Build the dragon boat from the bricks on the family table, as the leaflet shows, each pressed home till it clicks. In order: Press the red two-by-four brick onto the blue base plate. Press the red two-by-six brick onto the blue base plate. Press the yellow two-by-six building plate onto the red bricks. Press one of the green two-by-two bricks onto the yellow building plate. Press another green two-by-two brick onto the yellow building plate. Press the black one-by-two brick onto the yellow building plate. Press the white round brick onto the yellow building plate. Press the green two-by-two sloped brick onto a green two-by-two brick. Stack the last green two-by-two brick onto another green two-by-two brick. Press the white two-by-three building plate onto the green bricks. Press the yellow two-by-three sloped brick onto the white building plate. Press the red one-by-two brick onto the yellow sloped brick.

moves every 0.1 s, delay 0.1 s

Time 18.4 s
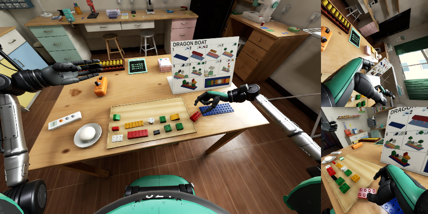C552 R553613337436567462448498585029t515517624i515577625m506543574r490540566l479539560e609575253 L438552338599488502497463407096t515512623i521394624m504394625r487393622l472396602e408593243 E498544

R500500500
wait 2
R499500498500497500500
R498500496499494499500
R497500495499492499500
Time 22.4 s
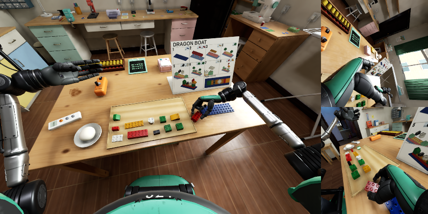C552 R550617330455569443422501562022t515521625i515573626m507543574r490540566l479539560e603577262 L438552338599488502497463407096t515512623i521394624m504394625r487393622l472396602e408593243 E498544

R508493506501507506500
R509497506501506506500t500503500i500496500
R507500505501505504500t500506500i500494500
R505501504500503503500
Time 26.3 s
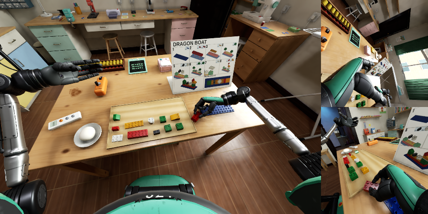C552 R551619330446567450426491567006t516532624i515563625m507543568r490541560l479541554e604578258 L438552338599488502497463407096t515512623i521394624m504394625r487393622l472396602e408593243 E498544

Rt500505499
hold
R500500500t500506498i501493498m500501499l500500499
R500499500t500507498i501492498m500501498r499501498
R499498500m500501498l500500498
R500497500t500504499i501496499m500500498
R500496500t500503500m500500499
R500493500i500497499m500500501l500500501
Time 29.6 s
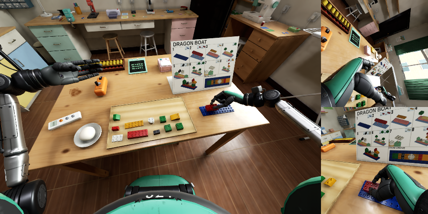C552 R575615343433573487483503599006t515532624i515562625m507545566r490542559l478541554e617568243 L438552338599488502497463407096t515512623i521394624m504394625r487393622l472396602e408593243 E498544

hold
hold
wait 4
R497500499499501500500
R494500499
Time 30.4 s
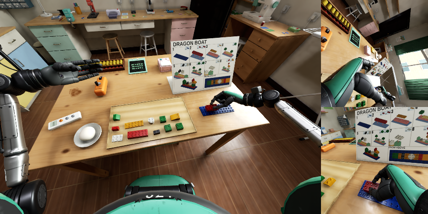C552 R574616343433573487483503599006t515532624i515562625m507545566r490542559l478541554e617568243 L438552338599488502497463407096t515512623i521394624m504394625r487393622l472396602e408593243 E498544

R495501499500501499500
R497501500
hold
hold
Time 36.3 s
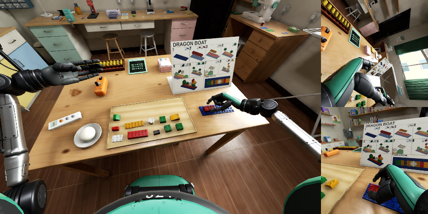C552 R568614340431572502484482597017t515524624i515568625m506543574r490541564l478539559e616572235 L438552338599488502497463407096t515512623i521394624m504394625r487393622l472396602e408593243 E498544

R453497482497500499500t501503500i500498500r500499502e510484499
R450499481497500499500t500504499i500497499
R450500481497501499500t500501500i500498500
R450500480497501499500t500502500i500498500
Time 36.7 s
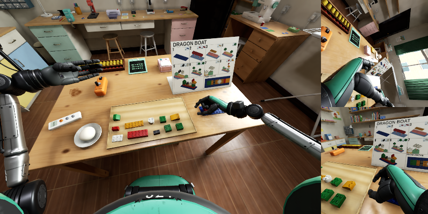C552 R547613332432573499484486598013t515527624i515566625m506543574r490540566l478539559e620566234 L438552338599488502497463407096t515512623i521394624m504394625r487393622l472396602e408593243 E498544

R450500480497500499500t501505499i501495499m500500498r500500498l501500499
R450500481497500499500t500501500i500499500m499500500r500501500l501500500
R450500481497501499500t500499501i500502501r500500501
R451500481497501498500i499503501m500500501r500500501l500500501
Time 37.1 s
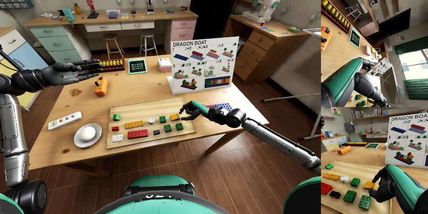C552 R525613324433574496484491598009t515530624i516564625m506543573r490540565l479539559e617570237 L438552338599488502497463407096t515512623i521394624m504394625r487393622l472396602e408593243 E498544

R451500481497501498500
R451500482498501498500
R451500481498501499500
R451500481497500499500
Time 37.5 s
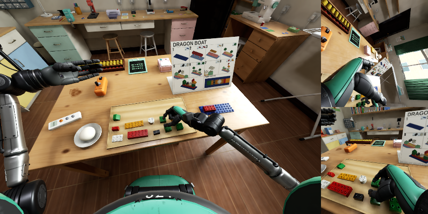C552 R507613317435576494485495599012t515528625i515566626m506543574r490540566l479539560e602587236 L438552338599488502497463407096t515512623i521394624m504394625r487393622l472396602e408593243 E498544

R452500481497500498500
R458500484498501498500
R465500487498501499500
R475500490
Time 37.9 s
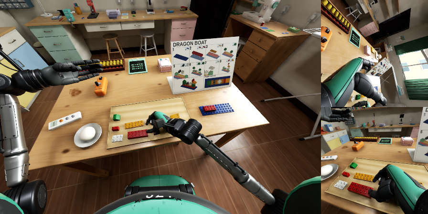C552 R484613308436577491486500599012t515528625i515566626m506543574r490540566l479539560e585598236 L438552338599488502497463407096t515512623i521394624m504394625r487393622l472396602e409593243 E498544

R485500493
R493500497
R498500499
hold
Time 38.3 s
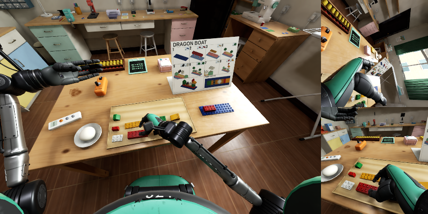C552 R478613306437577491486500599012t515528625i515566626m506543574r490540566l479539560e578601236 L438552338599488502497463407096t515512623i521394624m504394625r487393622l472396602e408593243 E498544

hold
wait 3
R495503498
R491507497
R490510497
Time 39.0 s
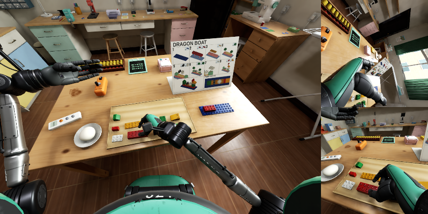C552 R477614305437577491486500599012t515528625i515566626m506543574r490540566l479539560e577601236 L438552338599488502497463407096t515512623i521394624m504394625r487393622l472396602e408593243 E498544

R492512497500499500500
R495511498
R498509499
R500505499
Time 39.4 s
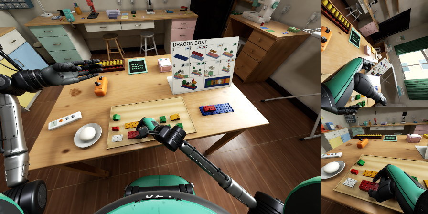C552 R474619304437577490485500599012t515528625i515566626m506543574r490540566l479539560e575602235 L438552338599488502497463407096t515512623i521394624m504394625r487393622l472396602e408593243 E498544

R500503500
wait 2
Rt500504499i500498499
Rt500508498i500494499m500500499r500500499l500500499
Rt500510498i501493499m500500497r500500497l500500497
Ri501493499
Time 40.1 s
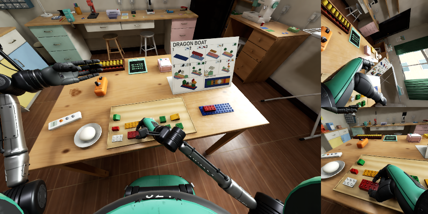C552 R474619304436577491485500599012t516528625i515566625m506543574r490540566l479539560e575602234 L438552338599488502497463407096t515512623i521394624m504394625r487393622l472396602e408593243 E498544

Rm500500497r500500497
Rt499505498i500494498m500500497r500500497l501501498
Rt499506498i500493498m500500497l501501498
R500502499t499508498i500492498m500500497r500500497l501501498
R501496499i501491497m500500497r500500497l500500498
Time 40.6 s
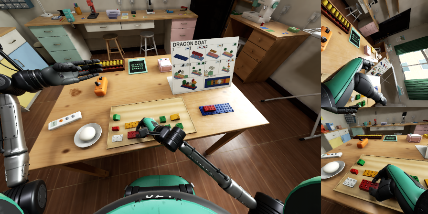C552 R474619304436577491485500599006t516533624i516563625m507543569r490540561l479540556e575602234 L438552338599488502497463407096t515512623i521394624m504394625r487393622l472396602e408593243 E498544

R503488500
R511480504t500507498i501492498m500500497r500501498l500500498
R521478508t500504499i501496499m500501498l500501498
R535484512t500503499i500498499l500501499
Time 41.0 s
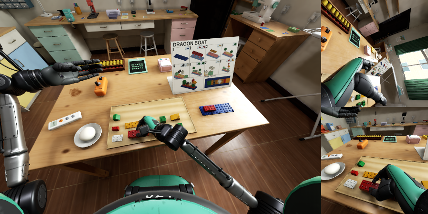C552 R476615305437577490485500599006t516532624i515562625m507543566r490540559l479540553e576601235 L438552338599488502497463407096t515512623i521394624m504394625r487393622l472396602e409593243 E498544

R545491515m500501501r499501500
R549496517500500501500m500500502l500500501
R549499517r500501501
R549500517
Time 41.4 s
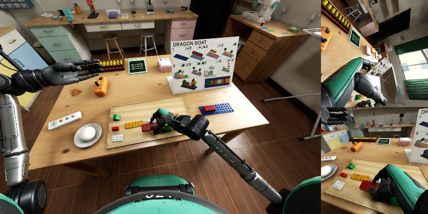C552 R494610311436576491485500599006t516533624i515563625m507544565r490541558l478541553e590595236 L438552338599488502497463407096t515512623i521394624m504394625r487393622l472396602e408593243 E498544

R549499518r500500501l501499501
R549500518
R549500517
R549500517
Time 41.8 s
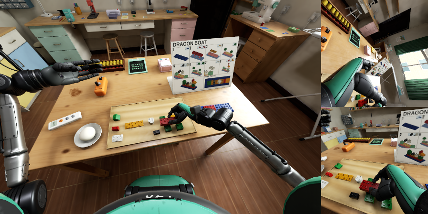C552 R513610318436576491485500599006t516533624i515563625m507544566r490542559l479541554e606584235 L438552338599488502497463407096t515512623i521394624m504394625r487393622l472396602e408593243 E498544

R549500517500500501500
R549500517m500500501
R549500517
R549500517t500503499i501496499
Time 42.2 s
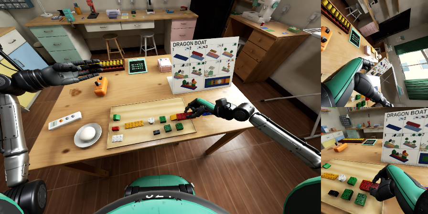C552 R537610326435576491485500599006t515533624i515563625m507544566r490542559l479540554e617570234 L438552338599488502497463407096t515512623i521394624m504394625r487393622l472396602e408593243 E498544

R549499517i501497499
R549499517
R549500517i500497500
R549500517
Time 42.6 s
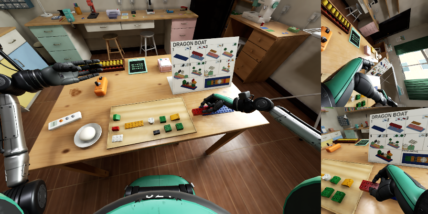C552 R559610333435576491486500599006t515533624i516563624m507544567r490542559l479540554e620565234 L438552338599488502497463407096t515512623i521394624m504394625r487393622l472396602e408593243 E498544

R549500517501500501500
R549500517
R547503516i500496499
R540506514t500504499i500495498m500500499
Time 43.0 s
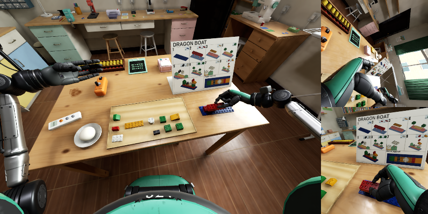C552 R580610341434575491485499599006t515533624i515563625m507544567r490542559l479540554e618568238 L438552338599488502497463407096t515512623i521394624m504394625r487393622l472396602e408593243 E498544

R530510510t500505499i501494498m500500498r500501499l500501499
R517511506t500507498i501493498m500500497r500501498l500501498
R507511503t500508498i501492498m500501498
R502508501t501507498i501493498m500501498r500501498l500501498
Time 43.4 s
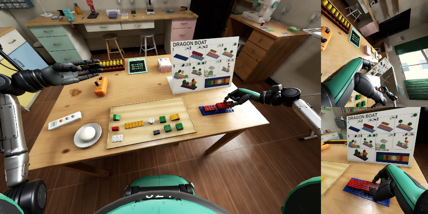C552 R593614345434575491485499599006t515533624i515563625m507544565r490542558l478541553e615570244 L438552338599488502497463407096t515512623i521394624m504394625r487393622l472396602e408593243 E498544

R501504500t501503499i501497499l500500499
Rm500500501r500500501l500500501
Rt500503499m500499502l501499502
Rm500499503r500499502
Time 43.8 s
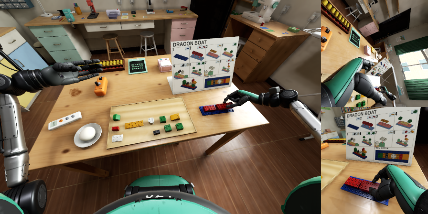C552 R594616345434575491485499599007t516533624i516563625m507545563r490543557l478541552e615571245 L438552338599488502497463407096t515512623i521394624m504394625r487393622l472396602e408593243 E498544

hold
hold
R500500500
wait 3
R499500500499501501500
R497501501497502501500
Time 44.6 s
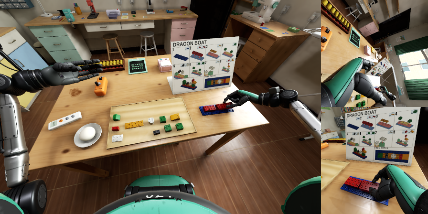C552 R594616345434575491486499599006t515533624i516563625m507544566r490542559l479541553e615571245 L438552338599488502497463407096t515512623i521394624m504394625r487393622l472396602e408593243 E498544

R495501501496502501500
R496501501
R498502500
R499502499
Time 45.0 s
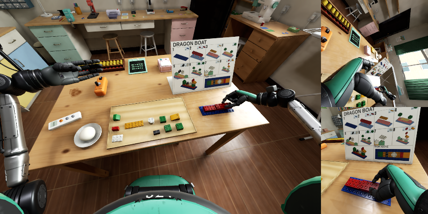C552 R593617346433574490488503599006t515533624i516563625m507544566r490542559l479541553e615571245 L438552338599488502497463407096t515512623i521394624m504394625r487393622l472396602e408593243 E498544

R499501499
R499501500
R500501500
R500501501
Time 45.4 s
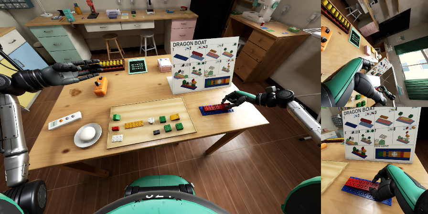C552 R592618346433574490488503599006t515533624i516563625m507544566r490542559l479541553e614571245 L438552338599488502497463407096t515512623i521394624m504394625r487393622l472396602e408593243 E498544

hold
R499500500
R498500499
hold
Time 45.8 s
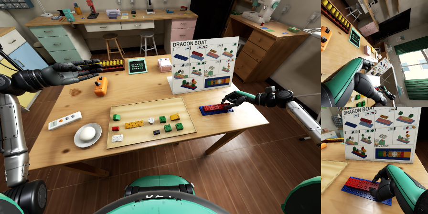C552 R592618346433574490488503599006t515533624i516563625m507544566r490542559l479541553e614572246 L438552338599488502497463407096t515512623i521394624m504394625r487393622l472396602e408593243 E498544

R500500498
R501500498
R502500499
R501500500
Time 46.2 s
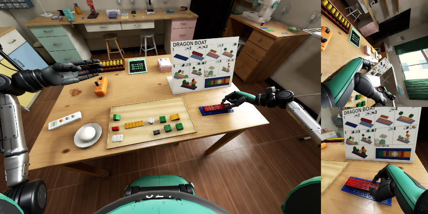C552 R592618345433574490488503599006t515533624i516563625m507544566r490542559l479541553e614572245 L438552338599488502497463407096t515512623i521394624m504394625r487393622l472396602e408593243 E498544

R500501501
R499503501
R500505500l500500501
R500506499t500504499i500496499
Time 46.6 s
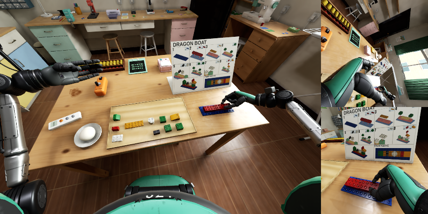C552 R592618346433574490488502599006t516532624i516563625m507544566r490542559l479541553e614572246 L438552338599488502497463407096t515512623i521394624m504394625r487393622l472396602e408593243 E498544

R500508499t500506499i500495499m500500499l500500499
R499510499i500494499m500501498r500500498
R499512498t499508498i500493498r500501498l500501498
R499514498499500500500t499509498i500492498m500501498r500501498
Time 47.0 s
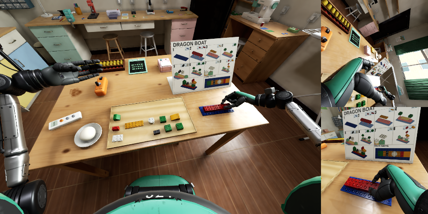C552 R593619346433574491488501599006t517532624i516562625m507545565r490542558l478541553e614572246 L438552339599488502497464407096t515512623i521394624m504394625r487393622l472396602e409593244 E498544

R499516498t499510497l500501499
R499518497r499500499
R499520497m500500499
R499522497
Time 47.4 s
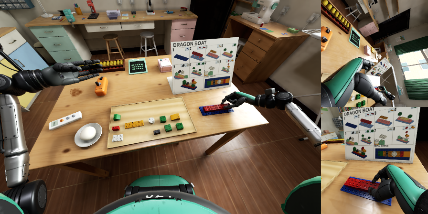C552 R593619347432573491488500599006t518533624i517563625m507545563r490543557l478542551e614573247 L438552339599488502497464407096t515512623i521394624m504394625r487393622l472396602e409593244 E498544

R498522497499500499500
R498522496504500500500e497507491
R498522495509500500500
R498521494512501501500
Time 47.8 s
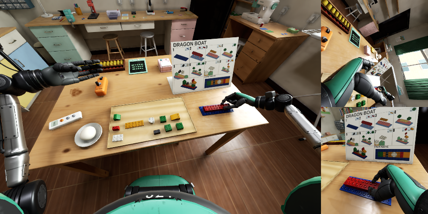C552 R593620346431573496487494599006t519533623i517563625m507545563r489543556l478542551e613574246 L438552339599488502497464407096t515512623i521394624m504394625r487393622l472396602e409593244 E498544

R497521495512501501500
R497520497507501500500
hold
hold
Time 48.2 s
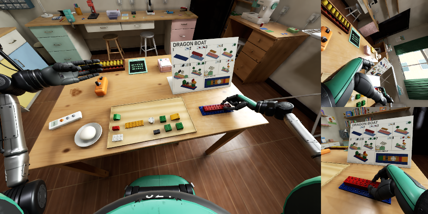C552 R593620345430571507488479597004t523536622i516566626m507545563r489543556l478542551e611578241 L438552339599488502497464407096t515512623i521394624m504394625r487393622l472396602e409593244 E498544

hold
R496510502
R496503504t495504499i500490497
R497500504t499501500i500497500
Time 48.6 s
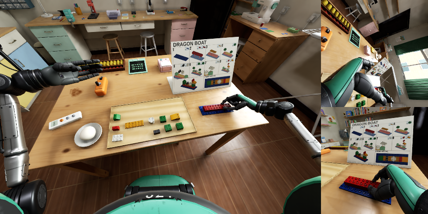C552 R593620345431572506488480597005t522536622i515566626m507545563r489543556l478542551e611578240 L438552339599488502497464407096t515512623i521394624m504394625r487393622l472396602e409593244 E498544

R498499502t502500499i501501500
R499499500t502500499i501503500
R499497499501500500500t501499500i501503500
R498492499t500498500i500503500
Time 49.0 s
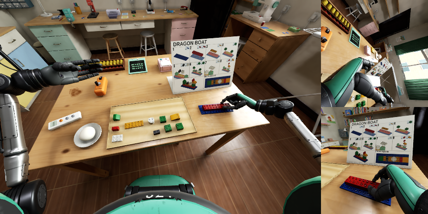C552 R592619345431572506488480597006t523535622i516567626m507545563r489543556l478542551e611577239 L438552338599488502497463407096t515512623i521394624m504394625r487393622l472396602e408593243 E498544

R494487499t497495501m500499505r500499504l500499501
R483486497499500499500t494493502i499500500m500498507l501497503
R470488494t494493502m500498507l500499503e508492489
R458492491498499499500t495495502m499500506r501497504l501499505
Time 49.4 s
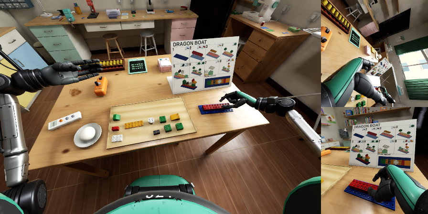C552 R587614344432573506488481597012t519530623i516569626m507543568r490541560l478540553e613576237 L438552338599488502497463407096t515512623i521394624m504394625r487393622l472396602e408593243 E498544

R451496489498499498500t497498501i500498500m499500505r501499506l501499506
R448498489498499498500t498500500m500500502l501499504
R447500489497499498500m500500502r500500502
R447500489497499498500r500500501
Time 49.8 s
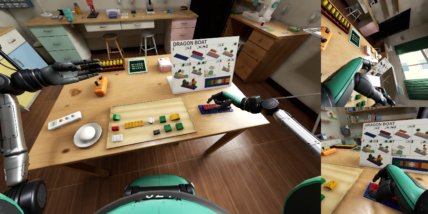C552 R566613340434575502486484598014t515527624i516567626m506543573r491540566l479539559e616572233 L438552338599488502497463407096t515512623i521394624m504394625r487393622l472396602e408593243 E498544

R448499489498499498500
R448499489498499498500
R448499489498500498500
R448499489498500499500
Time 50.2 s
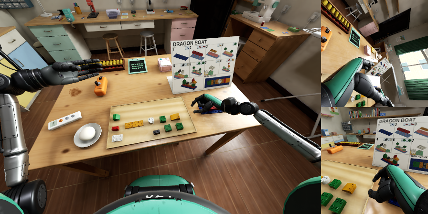C552 R543612335436577499484488598013t515527624i516567626m506543574r491540566l479539559e616571236 L438552338599488502497463407096t515512623i521394624m504394625r487393622l472396602e408593243 E498544

R447499489498499498500
R448499490497499498500
R448499490498500498500
R448500489498500498500
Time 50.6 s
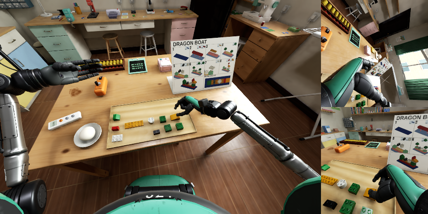C552 R520612330438579495483493598013t515527624i516567626m506543574r491540566l479539559e608581241 L438552338599488502497463407096t515512623i521394624m504394625r487393622l472396602e408593243 E498544

R448500489498500497500
R448499489498499497500
R448499489498499498500
R448500489498500498500
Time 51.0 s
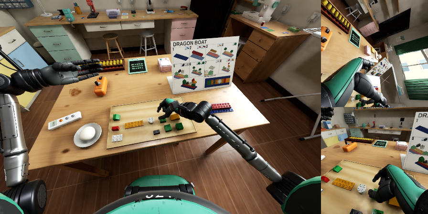C552 R500612326441580493482496598013t515527624i516567626m506543574r491540566l479539559e592592247 L438552338599488502497463407096t515512623i521394624m504394625r487393622l472396602e408593243 E498544

R449500490498500498500
R455501491498499498500
R464502492498499498500
R476504495
